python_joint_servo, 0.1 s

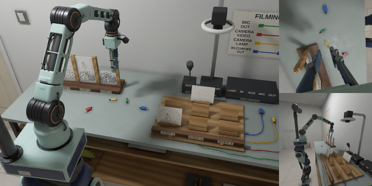R joints 13 35 -1 80 -1 72 81, 547 -128 218, -12 1 -99, -99 6 12, 30. Torso joints 422. Base. Camera -687 -535 1021, 77 18 -61, 18 -98 -5
arm.servo_j([0.223, 0.610, -0.010, 1.398, -0.017, 1.254, 1.406])
arm.gripper.move(0.030)
torso.move(0.422)
base.move(0.000, 0.000, 0.000)

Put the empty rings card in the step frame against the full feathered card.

arm.servo_j([0.294, 0.622, -0.037, 1.406, -0.026, 1.263, 1.324])
